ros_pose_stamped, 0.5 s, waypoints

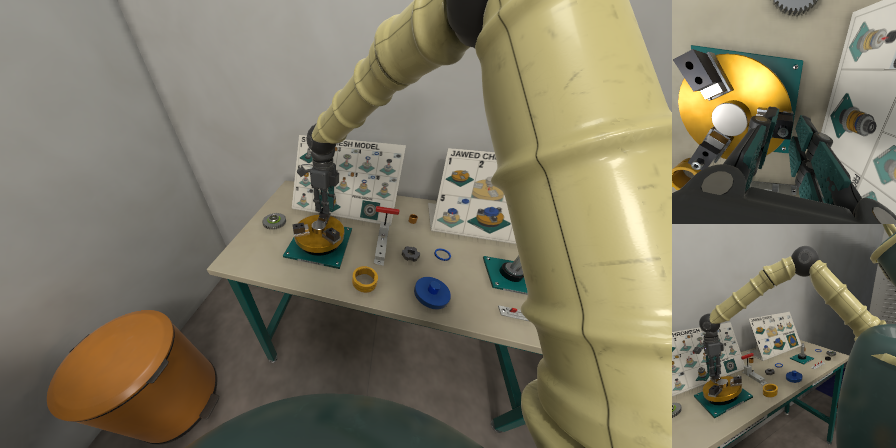R 781 64 114, 1 0 -100, 92 -38 1, 26. Base. Camera 136 3 567, 77 3 -64, 3 -100 0
pose: {position: {x: 0.7806, y: 0.0643, z: 0.1145}, orientation: {x: 0.831, y: 0.557, z: 0.002, w: 0.002}}
gripper: {position: 0.0260}
base: {forward: 0.0000, left: 0.0000, turn_left: 0.000}

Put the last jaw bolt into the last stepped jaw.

pose: {position: {x: 0.7616, y: 0.0550, z: 0.1613}, orientation: {x: 0.767, y: 0.641, z: 0.002, w: 0.002}}
base: {forward: 0.0005, left: 0.0001, turn_left: 0.000}
